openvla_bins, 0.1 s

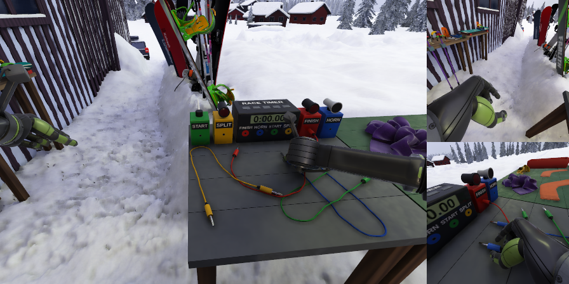R 263 55 688, -22 31 93, 95 -16 28, 12, tips 15 28 124, 15 66 126, 6 43 75, -10 40 66, -21 39 59. L -371 -8 514, 40 37 84, 78 33 -53, 17, tips 15 -24 124, 15 -69 126, 6 -43 75, -10 -40 66, -22 -39 60. Base. Camera 1219, 0 -84 -54

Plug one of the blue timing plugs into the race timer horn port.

128 129 129 128 128 128 32 128 128 128 128 128 128 128 128 128 128 128 128 128 128 128 128 128 128 128 128 128 47 128 128 128 128 128 128 128 128 128 128 128 128 128 128 128 128 128 128
